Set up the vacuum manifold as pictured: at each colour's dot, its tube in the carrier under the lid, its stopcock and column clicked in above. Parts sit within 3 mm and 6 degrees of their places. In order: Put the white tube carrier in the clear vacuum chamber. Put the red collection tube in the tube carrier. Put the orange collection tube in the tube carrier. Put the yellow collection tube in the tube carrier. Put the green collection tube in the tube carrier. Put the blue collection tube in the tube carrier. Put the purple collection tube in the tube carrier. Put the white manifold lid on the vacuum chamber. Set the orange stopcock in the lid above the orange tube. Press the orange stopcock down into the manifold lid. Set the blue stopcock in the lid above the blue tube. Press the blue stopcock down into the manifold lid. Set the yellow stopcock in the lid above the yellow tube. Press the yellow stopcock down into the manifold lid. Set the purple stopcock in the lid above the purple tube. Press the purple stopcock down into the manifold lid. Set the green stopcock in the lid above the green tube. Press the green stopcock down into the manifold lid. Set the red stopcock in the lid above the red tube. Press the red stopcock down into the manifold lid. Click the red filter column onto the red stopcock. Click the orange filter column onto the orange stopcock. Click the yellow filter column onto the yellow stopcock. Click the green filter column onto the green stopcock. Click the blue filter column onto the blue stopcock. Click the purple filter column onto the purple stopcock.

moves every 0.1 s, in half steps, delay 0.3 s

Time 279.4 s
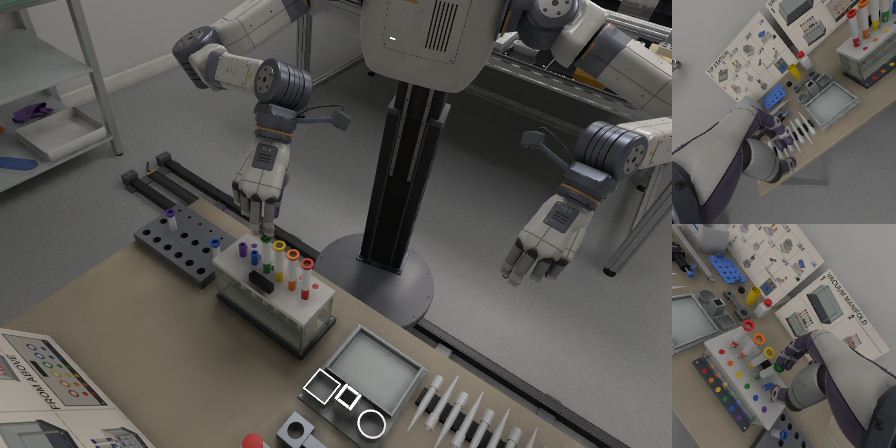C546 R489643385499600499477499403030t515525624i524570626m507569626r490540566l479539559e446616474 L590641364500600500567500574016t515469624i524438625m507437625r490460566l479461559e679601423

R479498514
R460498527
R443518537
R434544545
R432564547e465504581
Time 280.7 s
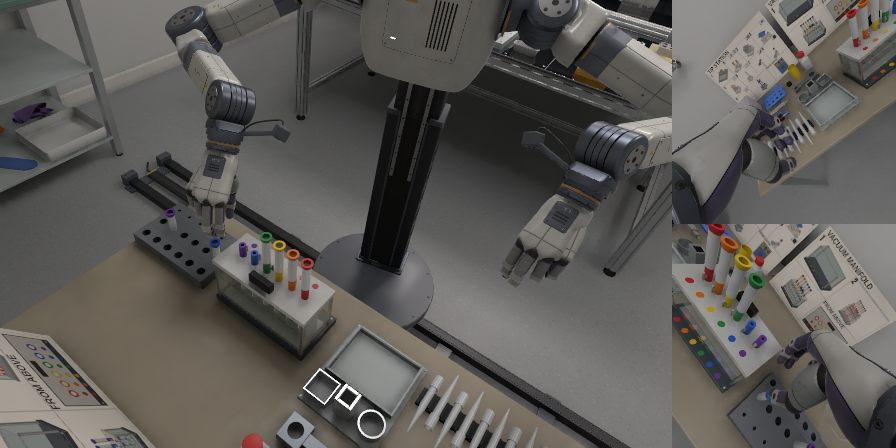C546 R463664402500600500478500403036t515521624i524572626m507573625r490540566l479539559e435618502 L590641364500600500567500574016t515469624i524438625m507437625r490460566l479461559e679601423

R498512502
hold
hold
R500520500500500498500t500506500i500494500m500494500
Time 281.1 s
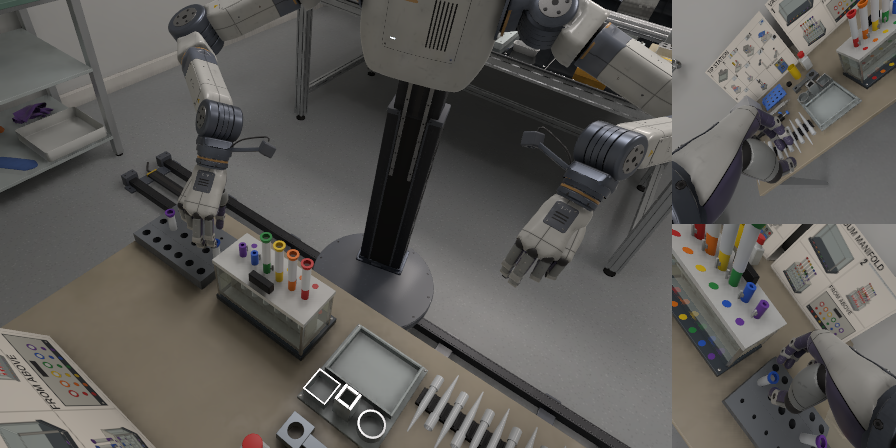C546 R458676406500600500478500402036t515521624i524572626m507573625r490540566l479539559e435619508 L590641364500600500567500574016t515469624i524438625m507437625r490460566l479461559e679601423

R500540500
R500548500i500494500m500494500
R500538500t500504500i500494500m500494500
R500522500t500504500i500494500m500494500
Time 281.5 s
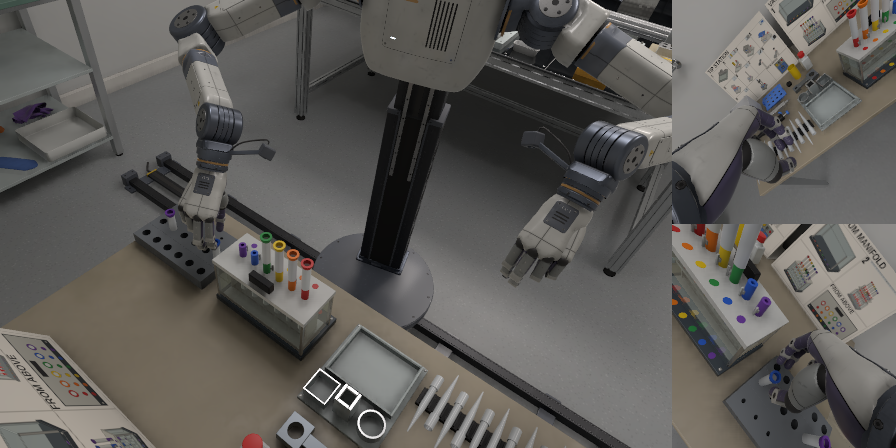C546 R458678406500600500478500403031t515524624i524569626m507570626r490540566l479539559e435620508 L590641364500600500567500574016t515469624i524438625m507437625r490460566l479461559e679601423

Rt500504500i500494500m500494500
Rt500504500i500494500m500494500
Rt500504500i500494500m500494500
Rt499504500i500494500m500494500
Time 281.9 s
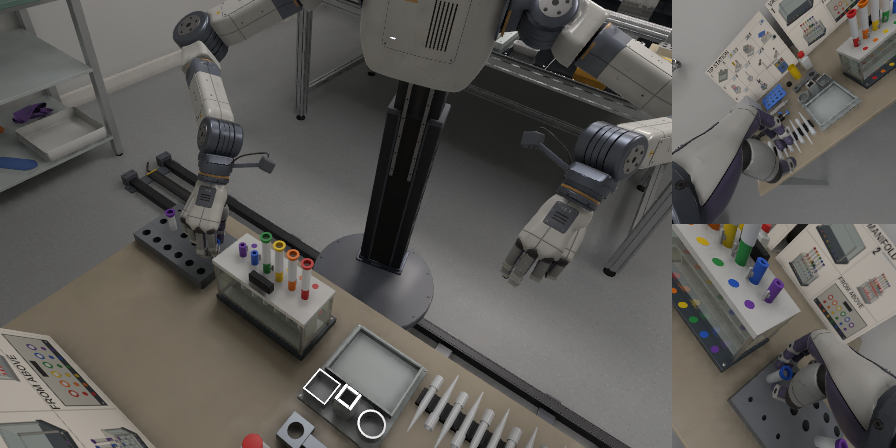C546 R458685406501600500478500402018t515529624i524562626m507562626r490540566l479539559e437623508 L590641364500600500567500574016t515469624i524438625m507437625r490460566l479461559e679601423

Rt499500500i500493499m500499499
Rt500506498i499497498m499497498
Rt501512496i499496498m499495497r500501498l500500498
Rt502515496m499494498r500500497
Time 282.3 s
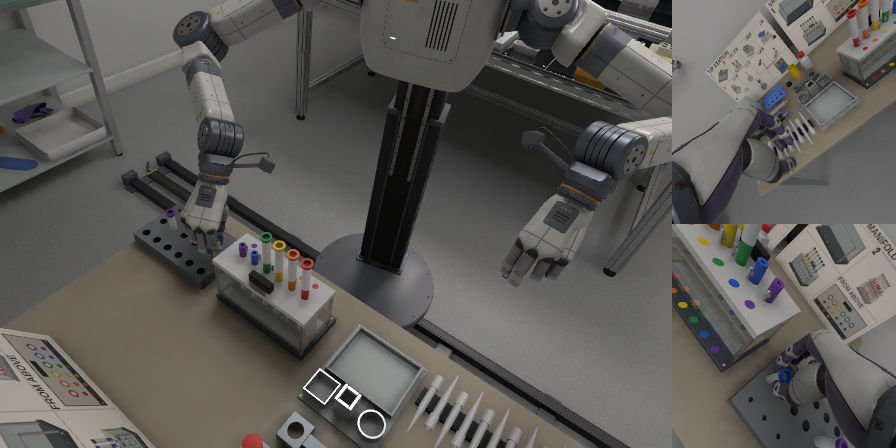C546 R458685406501600500478500402010t515532625i524556626m507557626r490540566l479539559e437623508 L590641364500600500567500574016t515469624i524438625m507437625r490460566l479461559e679601423

Rt502510497m500495498l501500497
Ri499495498m500494498r500500497
Ri498494498m500493497r500500497l501501497
Rt500509497
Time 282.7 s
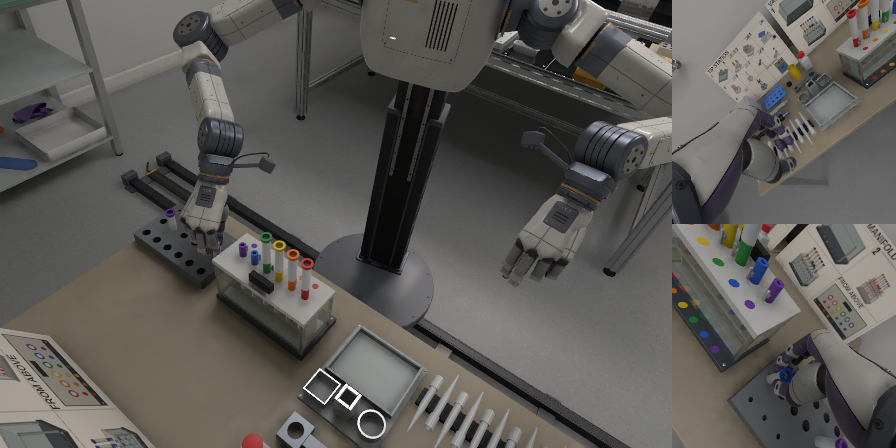C546 R458685406501600500478500403007t515534624i524556626m506557626r490540564l479539558e437623508 L590641364500600500567500574016t515469624i524438625m507437625r490460566l479461559e679601423

Rt500510497r500500497l500500498
Rl500500498
R500488500t501511497r499501497l500500498
R500466500l500501498e490482499
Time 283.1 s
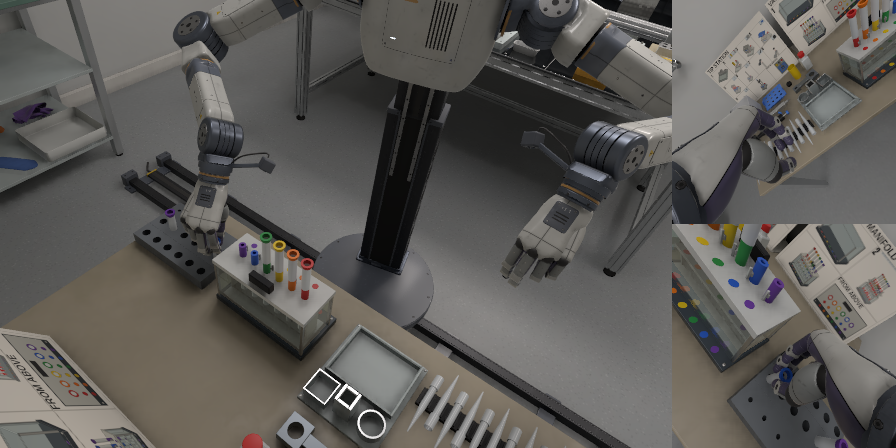C546 R458685406501600500478500403008t516533624i524555626m507556626r491540560l479540555e437623508 L590641364500600500567500574016t515469624i524438625m507437625r490460566l479461559e679601423

R504436496t501512497i499494498e484472495
R511412491r500501499l500501499
R524398480l500501499
R537394467t501512496r500501499
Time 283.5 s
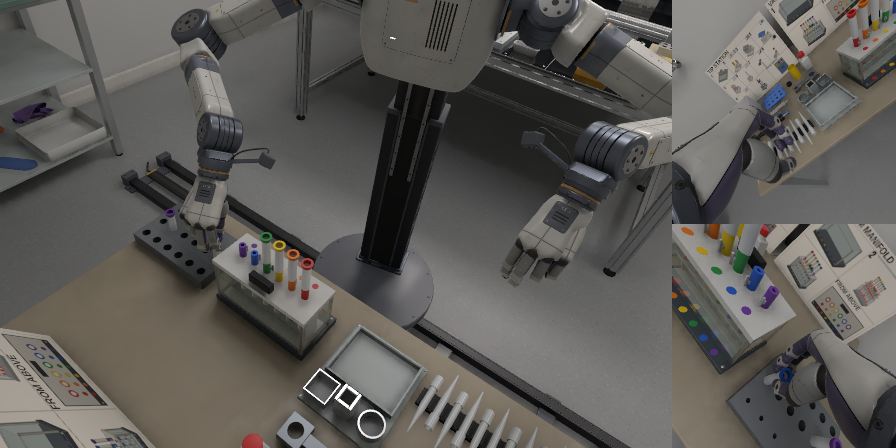C546 R458680406501600500478500403007t515534624i524555626m507556626r490541557l479541552e436622508 L590641364500600500567500574016t515469624i524438625m507437625r490460566l479461559e679601423

R548402458500502500500t501513495i498493497m499492496r500501499
R556408450r500502499
R565418443t501513496
R571428436e534488400
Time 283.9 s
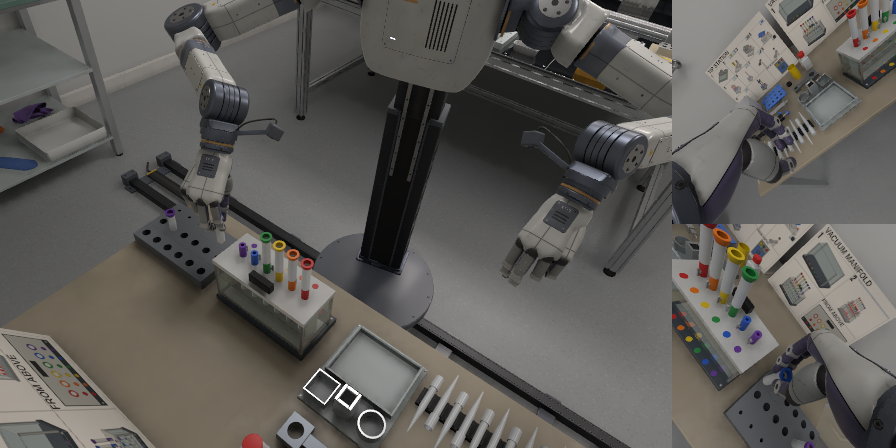C546 R463660401501600500478500403007t515534624i524555626m507557626r490542556l478542551e434617503 L590640364500600500567500574016t515469624i524438625m507437625r490460566l479461559e679601423

R565458441e535492415
R548496458
R528518476
R511514491
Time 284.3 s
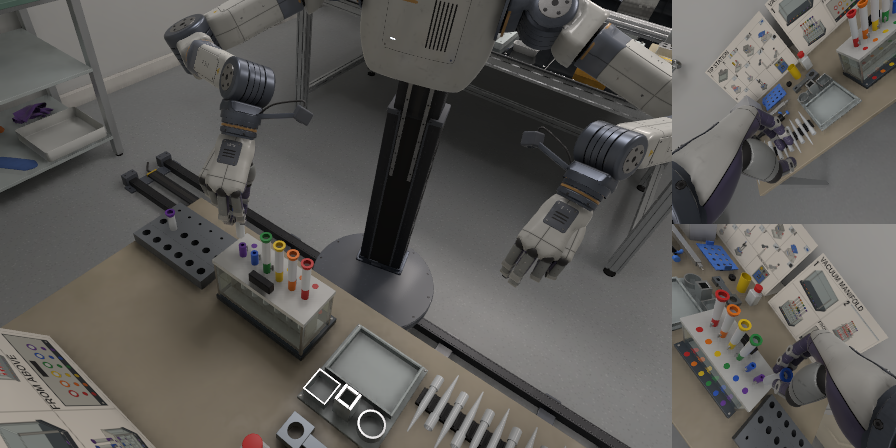C546 R476645389501600500477500403007t515534624i524554625m506556625r490543556l478542551e439615486 L590640364500600500567500574016t515469624i524438625m507437625r490460566l479461559e679601423

hold
hold
hold
hold
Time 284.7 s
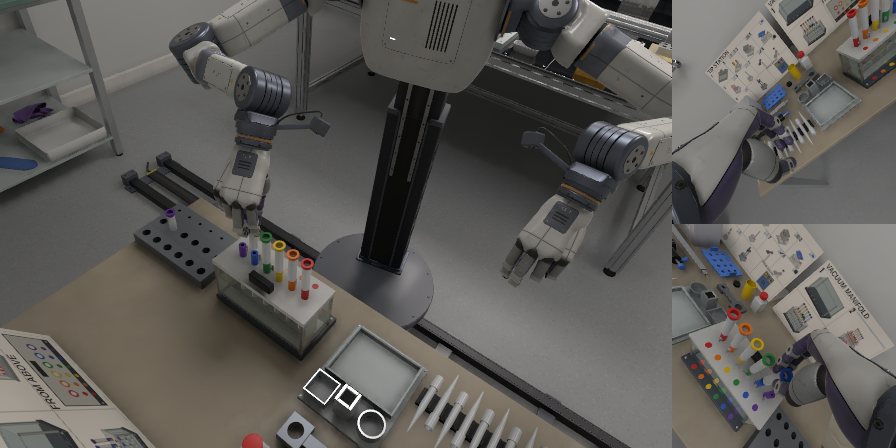C546 R481646385500600500477500403007t515534624i524554625m506556625r490543556l478542551e443616478 L590641364500600500567500574016t515469624i524438625m507437625r490460566l479461559e679601423

R502504498504502500500
R502506496506502500500
R502508494
R500508496502500502500
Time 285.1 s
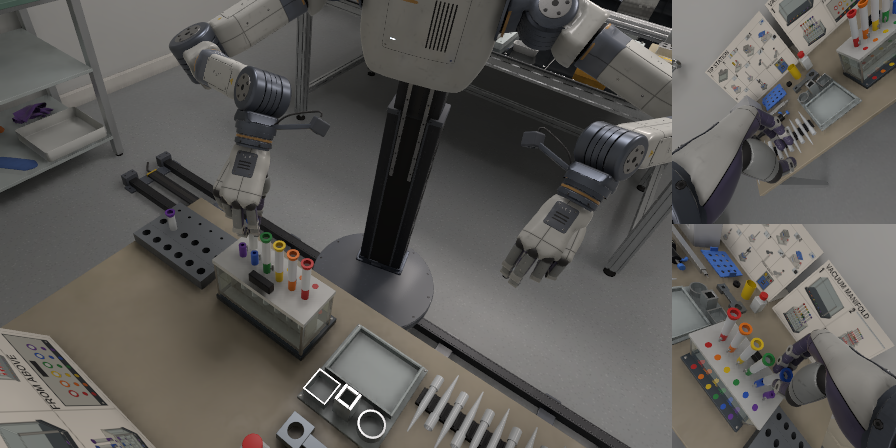C546 R481647385500600500477500403007t515534624i524554625m506556625r490543556l478542551e443616478 L590641364500600500567500574016t515469624i524438625m507437625r490460566l479461559e679601423

R500510500
R500510502
R500510500
R500510500
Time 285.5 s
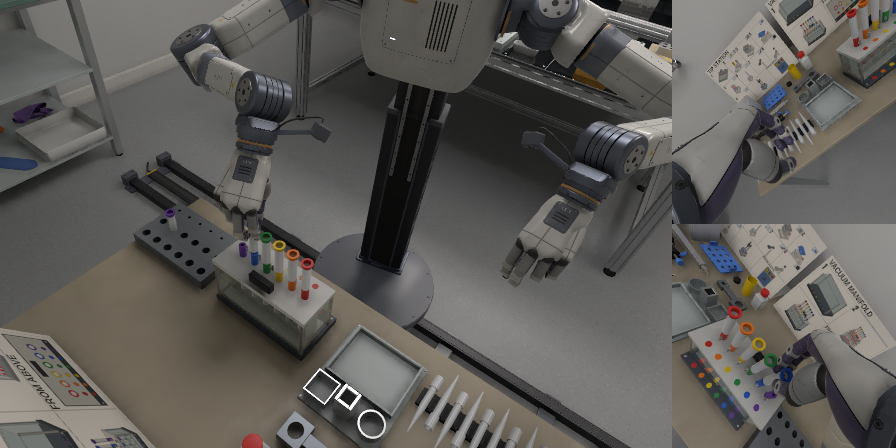C546 R481648384500600503476502403007t515534624i524554625m506556625r490543556l478542551e444616476 L590641364500600500567500574016t515469624i524438625m507437625r490460566l479461559e679601423

hold
hold
hold
R500500500t501510497i499495498m500495498
